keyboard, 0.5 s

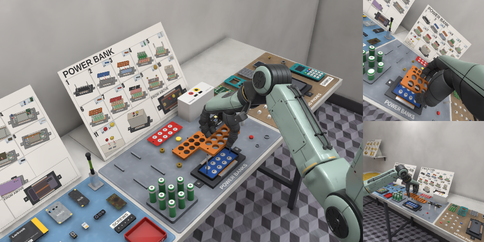R 86 721 807, -1 100 -1, -74 0 67, 47, tips 19 22 149, 31 88 150, 8 89 149, -13 51 67. Base. Camera 1665, -2 64 77, 100 3 0

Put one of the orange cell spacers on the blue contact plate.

> f8 s1 k1 e1 j1 x15
